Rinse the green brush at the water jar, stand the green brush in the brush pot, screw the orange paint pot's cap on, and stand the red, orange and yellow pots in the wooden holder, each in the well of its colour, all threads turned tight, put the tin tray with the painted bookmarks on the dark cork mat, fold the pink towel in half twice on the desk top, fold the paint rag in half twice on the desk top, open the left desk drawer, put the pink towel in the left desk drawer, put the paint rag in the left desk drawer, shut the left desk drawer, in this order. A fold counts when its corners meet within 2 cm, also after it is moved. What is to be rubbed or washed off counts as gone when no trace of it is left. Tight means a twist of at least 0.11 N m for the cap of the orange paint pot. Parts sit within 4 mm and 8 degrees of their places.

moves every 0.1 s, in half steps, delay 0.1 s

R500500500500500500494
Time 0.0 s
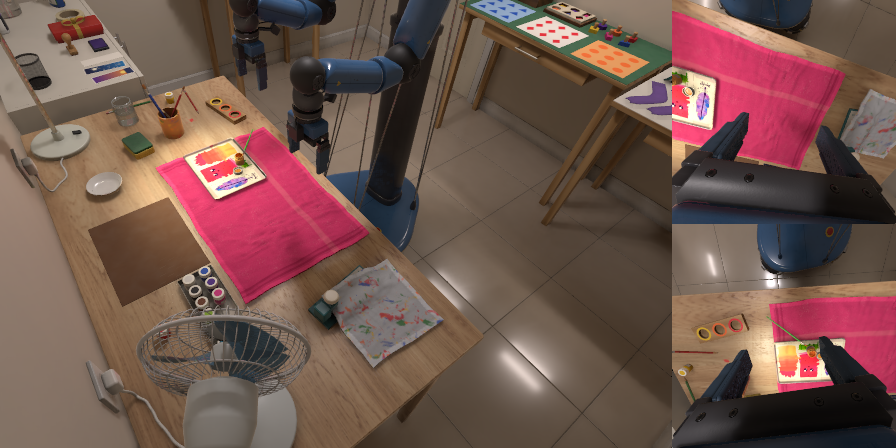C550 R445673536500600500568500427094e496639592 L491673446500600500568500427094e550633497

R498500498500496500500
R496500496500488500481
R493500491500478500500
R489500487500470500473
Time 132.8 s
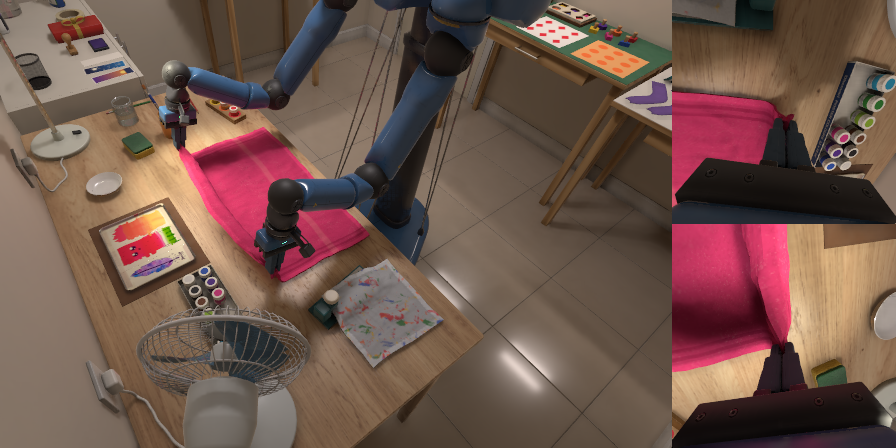C550 R388711503481597486422476442006e461690545 L472711390481597486422476442007e533690447

R532474524487500517500 L532474524487500517500
R532474526487500515500 L534474525487500515500
R532474526487500515500 L534474525489500515500
R534476525489500517500 L534474525489500517500
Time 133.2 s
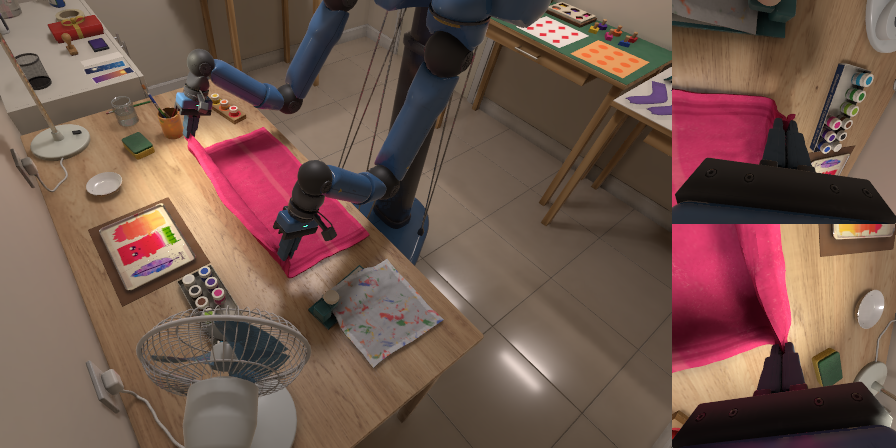C550 R396705509468592476426460446006e471698552 L479705395468592476426460446007e543698454

R536476525489500515500 L534476525489500515500
R536478527489500513500 L534480527489500513500
R536482527491500513500 L536484527491500513500
R536488529493500512500 L538486529493500510500
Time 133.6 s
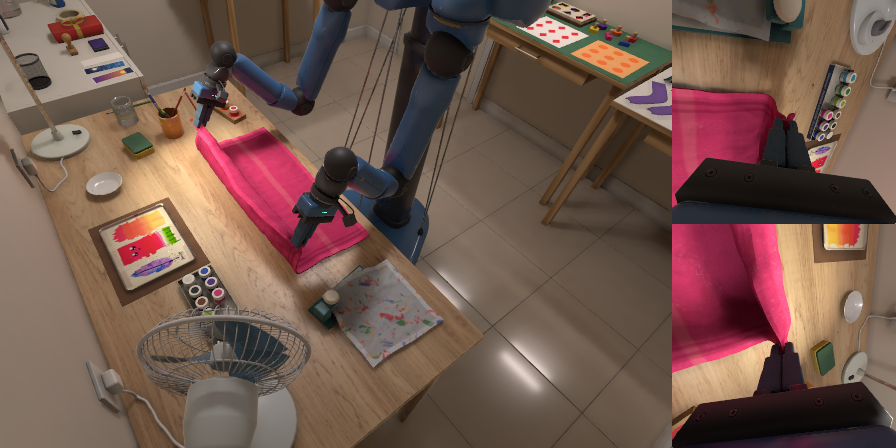C550 R404700514458585468432447449006e481703558 L487700401458585468432447450007e552703462

R538494529496500506500 L540492529496500506500
R540500529496500504500 L540502529498500504500
R540508529 L540510529498500502500
R540516529 L540514529498500502500
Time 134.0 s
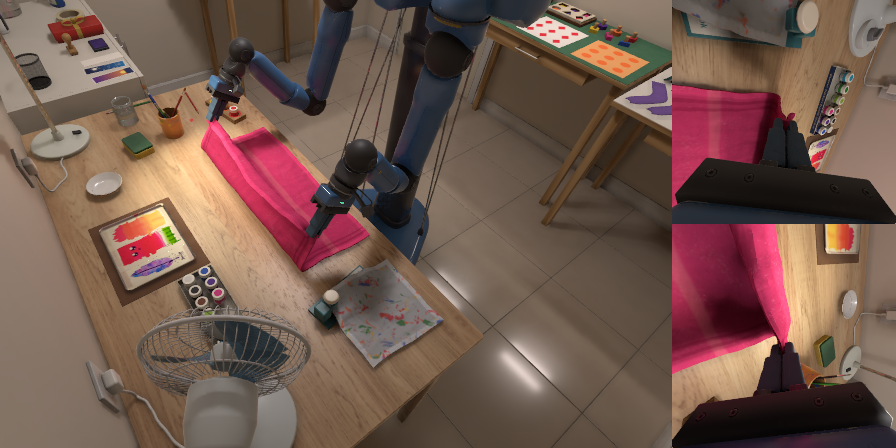C550 R414700522453581465435442452006e494708565 L497700408454582465434442451007e562708472

R538520529 L538520529
R536524529 L536524529
R536526527500502502500 L536526527
R536528527 L536528525
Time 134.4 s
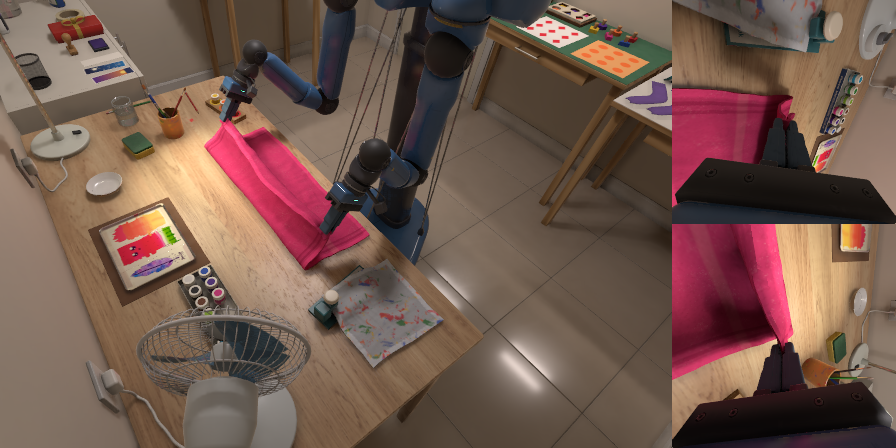C550 R421704527453581465435442452006e502709569 L504704414453581465435442452007e569709479

R534528527 L534528525
R534528525 L534530527
R532532524 L534532525
R532534524 L532534524
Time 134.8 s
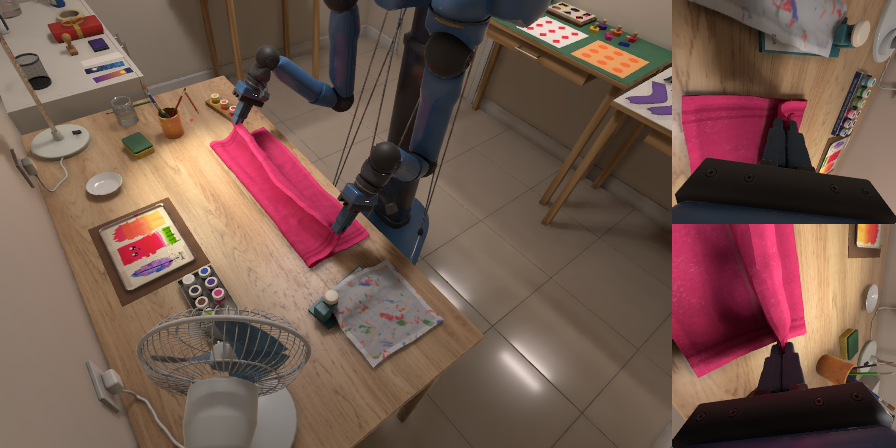C550 R429711533453581466435441452006e516709575 L512711419453581465435442452007e578709490

R532536522 L530536524
R530534522 L530534522
R527532520 L529530520
R523526518 L523526518
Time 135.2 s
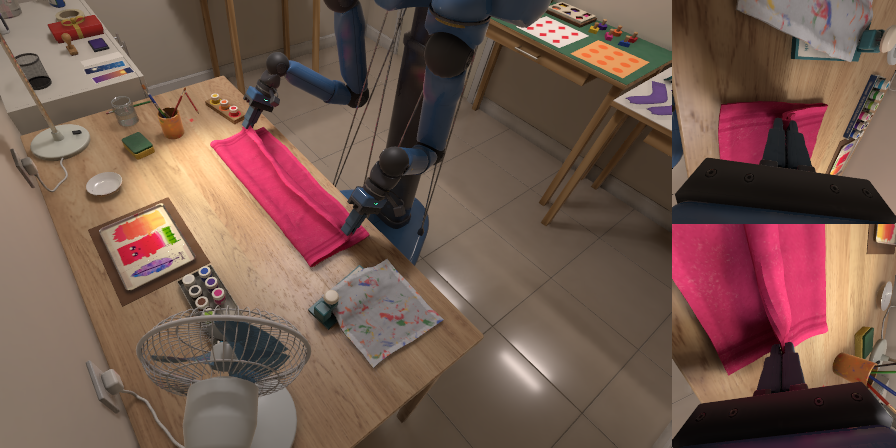C550 R436719538452581466435441452006e533707579 L520719425453581465435442452007e587707505

R517520513 L517522513
R513514509 L513514509
R508508507 L508506505
hold
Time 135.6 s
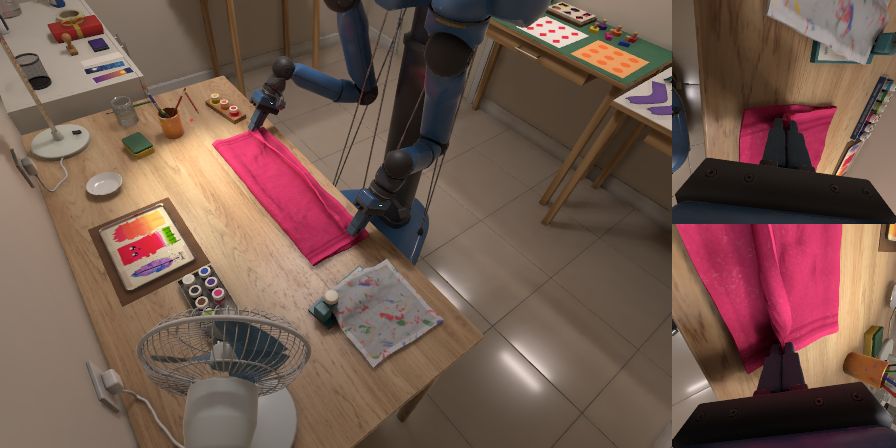C550 R439723540453581466435441452006e538705580 L523723427453581465435442452007e590705510

hold
hold
hold
L500500500
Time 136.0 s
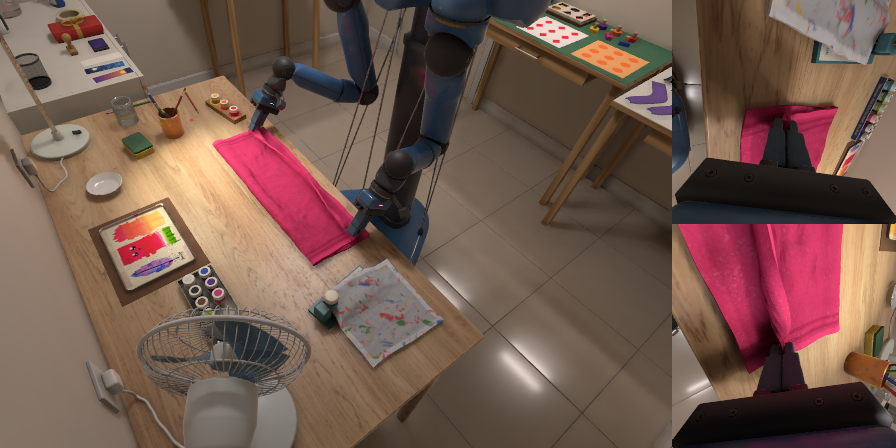C550 R439723541453581466435441452006e539705580 L523723427453581465435442452007e590705510

hold
hold
hold
hold
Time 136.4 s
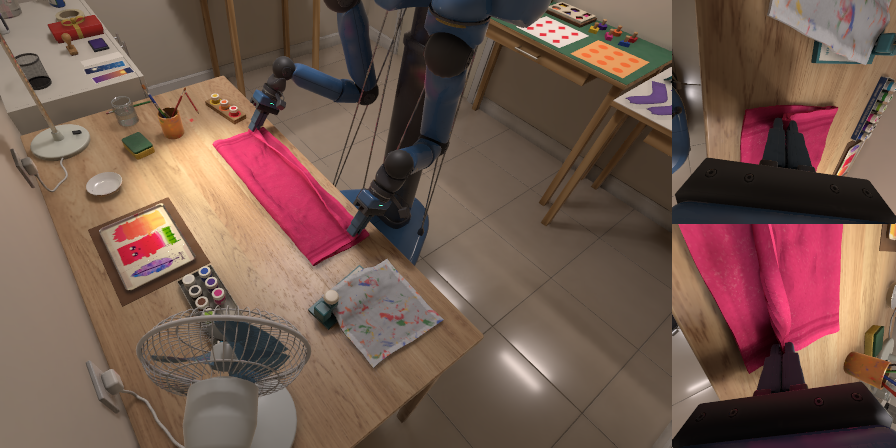C550 R439723541453581466435441452006e539705580 L523723427453581465435442452007e590705510

hold
R496496500498500500512 L496496498500500502511
R492494497500500500524 L494494496500500502523
R492492493502500498500 L492492493500500498500
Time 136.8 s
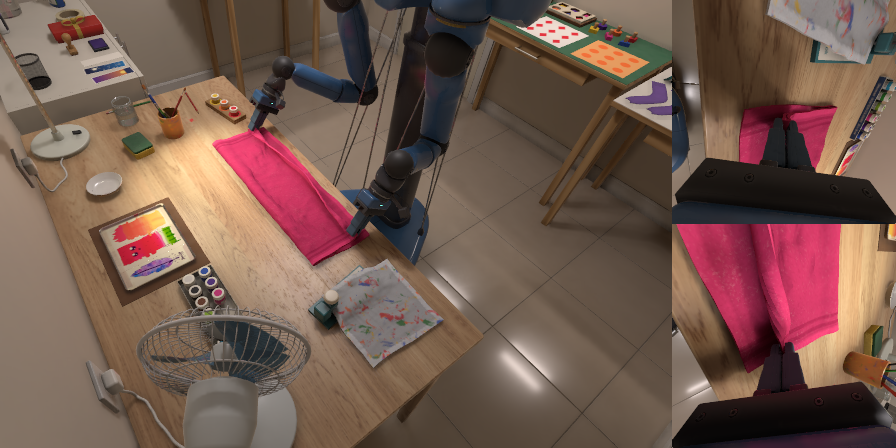C550 R438722540452581465435441452006e537705580 L522722427452581465435441452007e590705509

R492490493502500496528 L492490493502500496527
R494490496502500494500 L494490496504500494500
R500490500505500492500 L498490500505500492500
R506488504509498491500 L506488504507502490500
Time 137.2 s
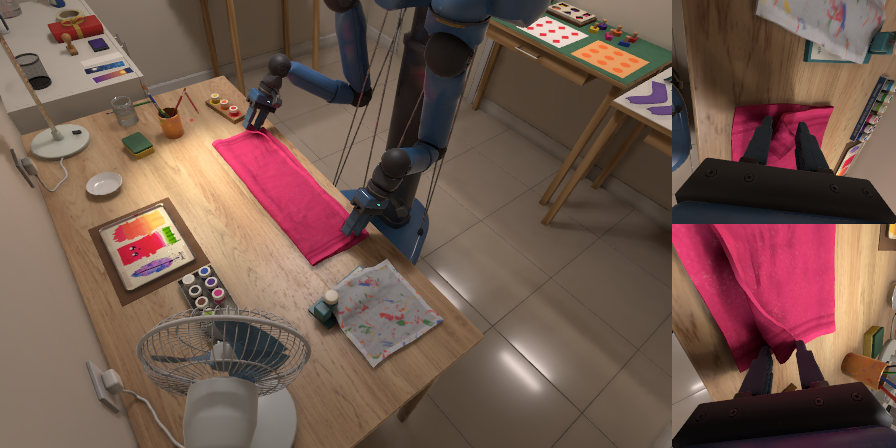C550 R437720539455583467433445451034e533707579 L521720426455583467433444450034e588707505

R513486509511498487500 L513486509511502487500
R517484513511500485500 L517484513511500485500
R519484513509500487500 L519484515511500487500
R513490509507500492500 L513488509507500492500
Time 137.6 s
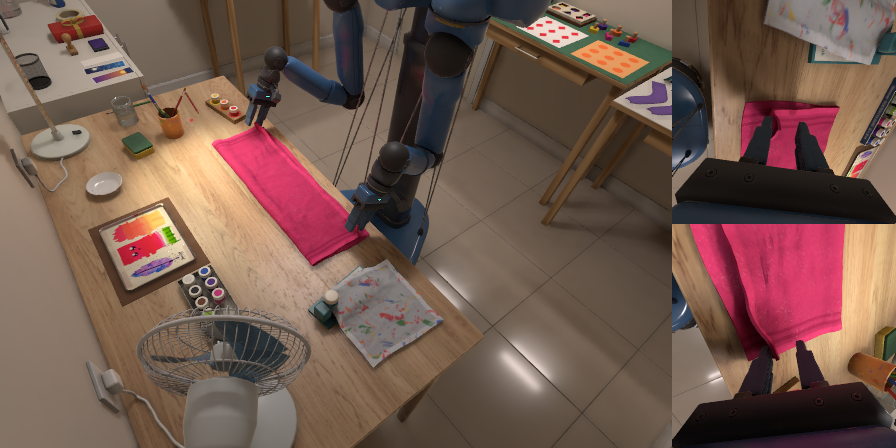C550 R440717542464589473428455447034e526708577 L524717428464589473428455447034e584708499

hold
hold
hold
hold
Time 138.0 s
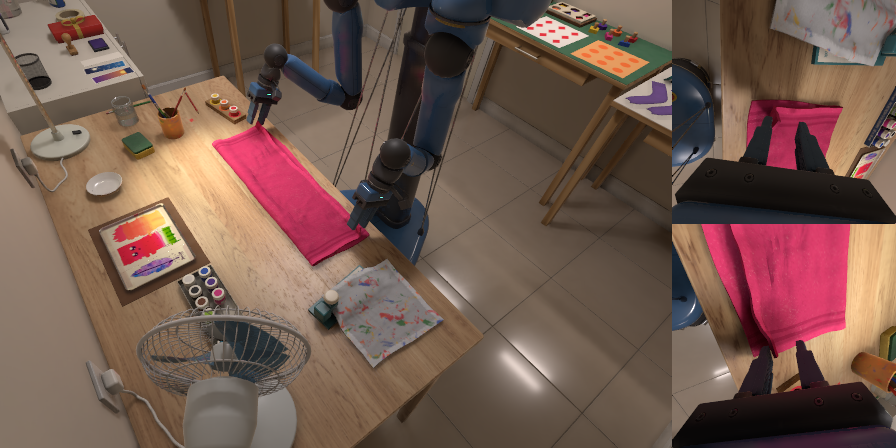C550 R441716542466591475427458446034e524709577 L525716429466590475427457447034e583709497

R500498500
R500490500e498492500 L500492502e500492498
R500476500e498478500 L500478502e500478498
R500464500e498466500 L500464500e498466498
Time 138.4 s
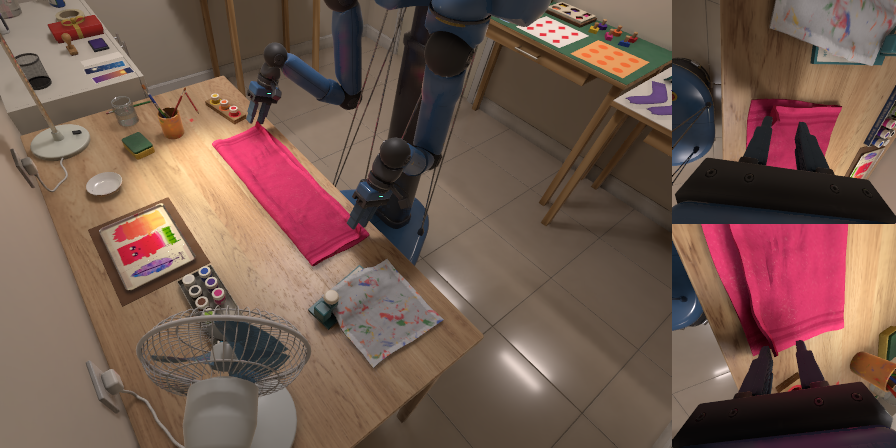C550 R441715542466591475427458446034e524708577 L525715429466590475427457446034e582708497

R500454500e494462498 L500454500e496462494
R500450500e492462497 L500450500e495462492
R500456500e496462498 L500456500e496462496
R500464500e502460500 L500464500e500460500
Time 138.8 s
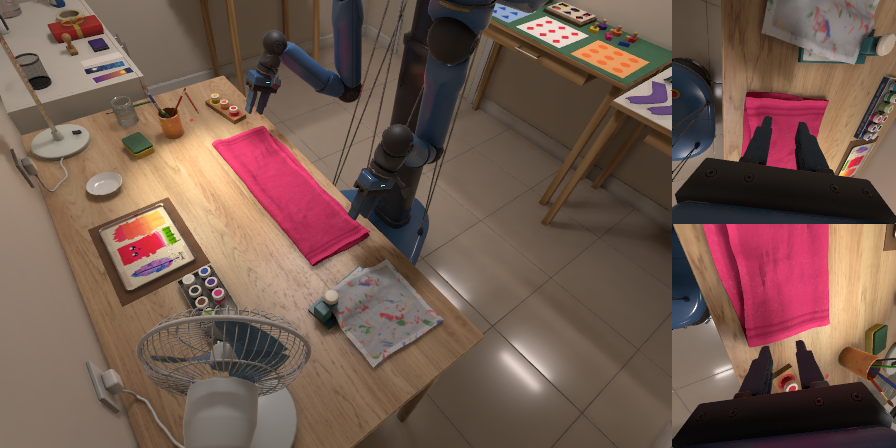C550 R441703542466591475427458446034e522698576 L525703429466590475427457447034e582698496

R500462500e502460500 L500462500e500460500
R500462500e500460500 L500460500e500460500
R500462500e502460500 L500462500e500460500
R500462500e502460500 L500464500e500460500
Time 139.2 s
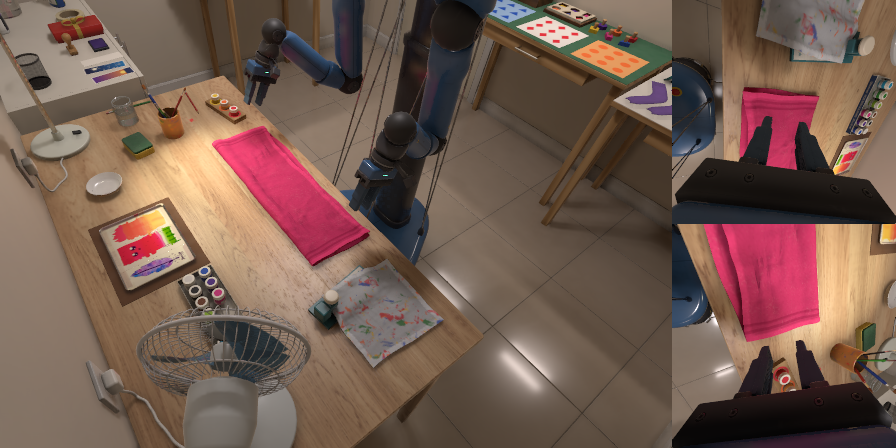C550 R441696542466591475427458446034e523692576 L525696429466590475427457447034e582692496

R500462500e500460500 L502462500e500460500
R500460500e500460500 L502460500e500460500
R500466500e504458500 L500466500e502460502
R500478500e510462503 L500478500e506464506
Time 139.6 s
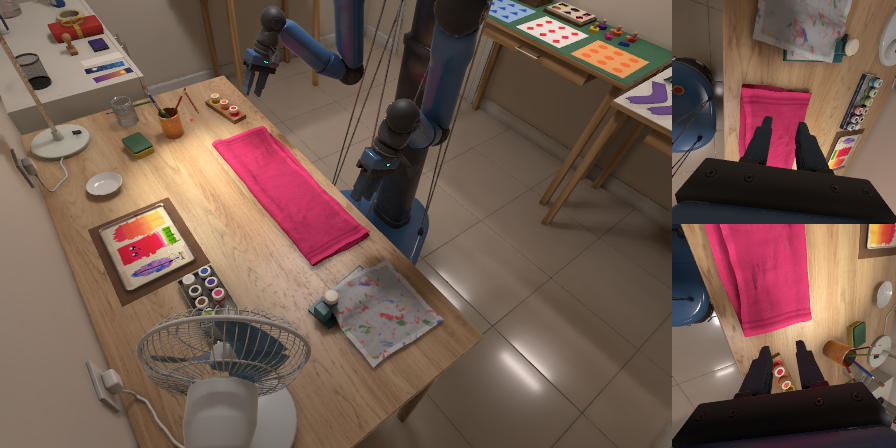C550 R441687542466591475427458446034e523683577 L525687429466590475427457447034e582683496

hold
hold
hold
R500498500
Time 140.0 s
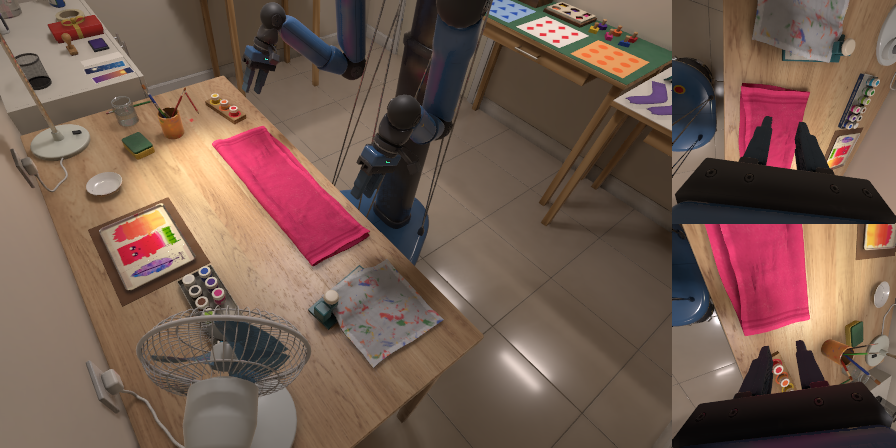C550 R441686542466591475427458446034e524678577 L525686429466590475427457446034e583678497

hold
B500500499
B499501491
B499503479
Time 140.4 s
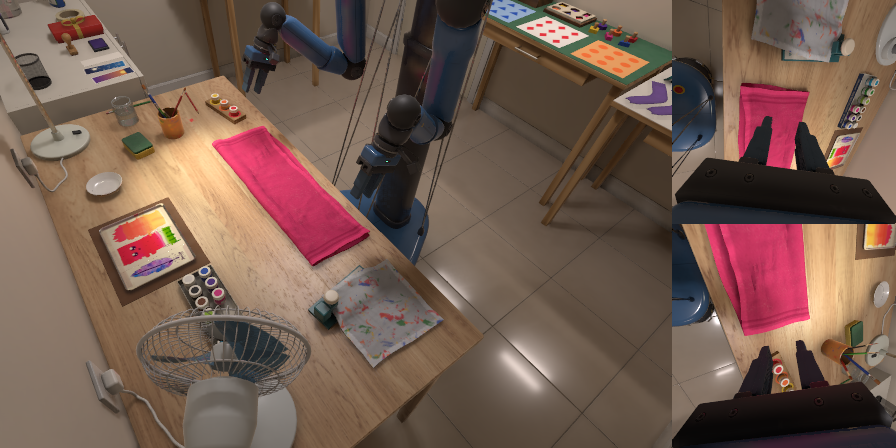C550 R441686543466591475427458446034e524678577 L525686429465590475427457447034e583678497

B499504466
B498505454
B497506444
B497507436
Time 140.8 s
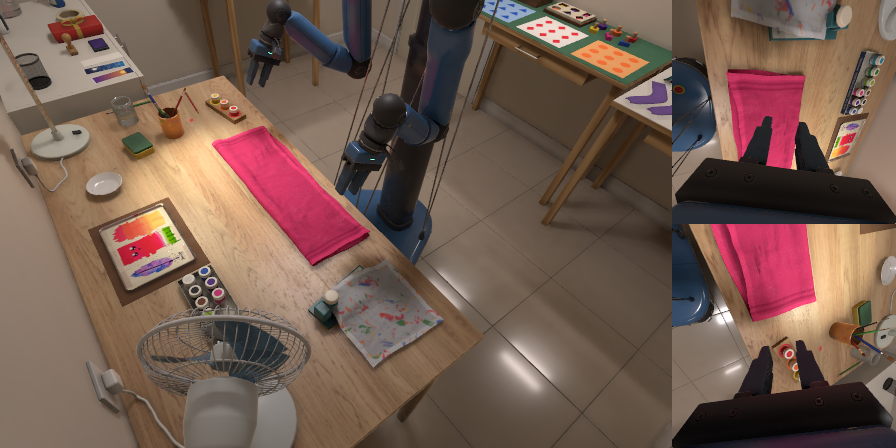C550 R444686555463591480421458455034e529678579 L513686432463590479421457456034e580678494

B498508431
B497508427
B497508427
B497508429
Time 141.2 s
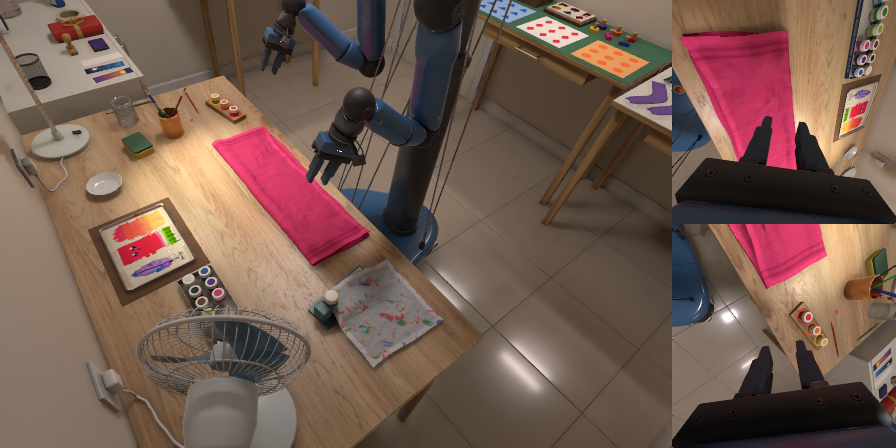C550 R453686578459591488413458473034e541678582 L494686443459590488413457474034e572678489

B498507433
B498506438
B498506447
B498505458
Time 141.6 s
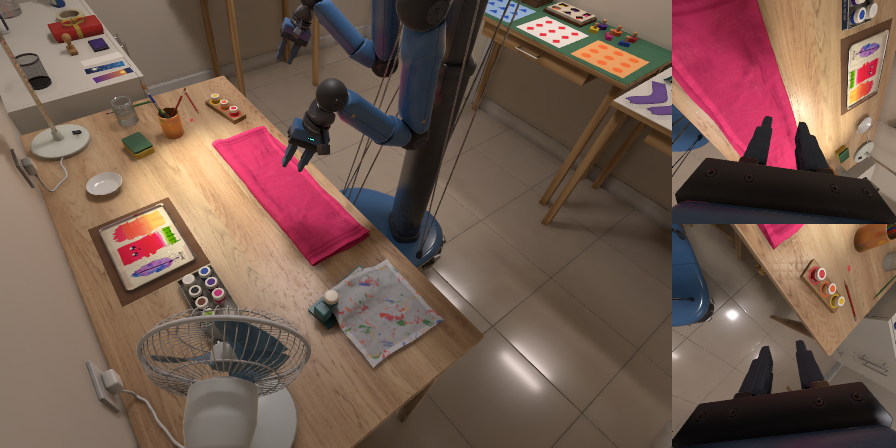C550 R465686596458591496410458491034e552678583 L478686456457590496410457492034e564678485

B498503470
B499502483
hold
hold
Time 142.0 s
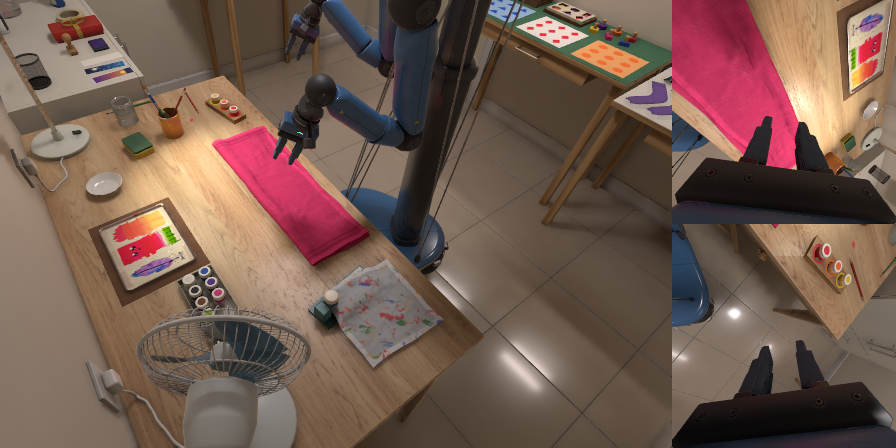C550 R471686603457591500410457498034e558678583 L473686462457590499410457499034e560678484

hold
hold
hold
R499502492502494500500 L493502508500504500500
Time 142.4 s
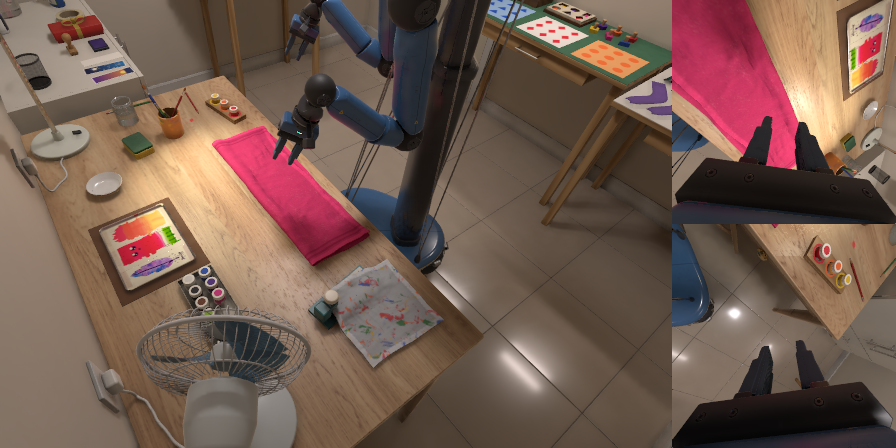C550 R471686602458591500409458498034e558678583 L473686461457590499410457499034e560678484

R493504483504486498500 L485504517498510500500
R490508475504476498500 L474506526496514500500
R486510469506470498503 L468510532496518500503
R486510467508468497500 L466510534498520500500
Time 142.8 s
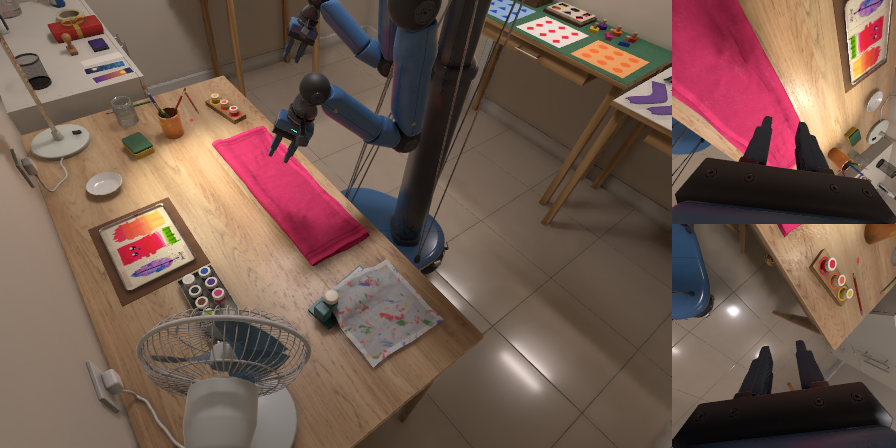C550 R469687598459591497410459485034e558678584 L469687466458591501410458507034e558678483

R486510467508468497500 L466510534498518498500
R486510467506468498500 L465510536496518498500
R486512467506468498503 L465510536496518500504
R486512467506468498500 L466512534496516500500
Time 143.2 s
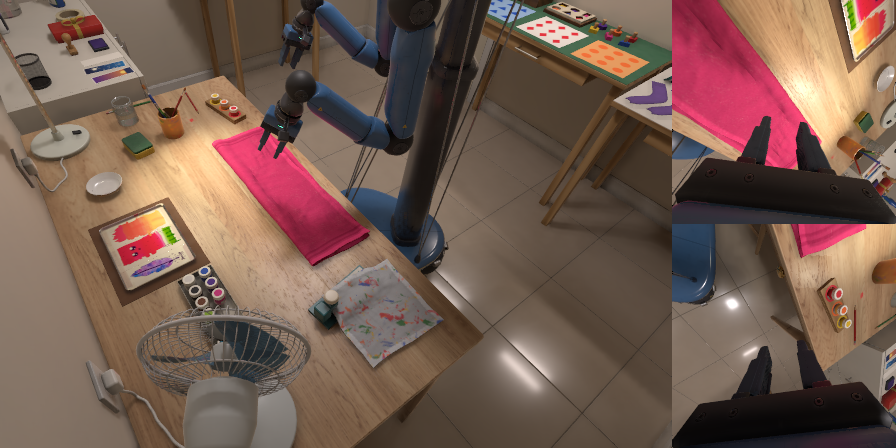C550 R466690591462592493416462461038e555679585 L461690474459591505411459521038e552679480

R486512467506468498500 L468512534496516498500
R486512467508468499500 L467512536496516498500
R486512467508468499500 L468512534496516500500
R486512467506468498503 L466512534498516500503
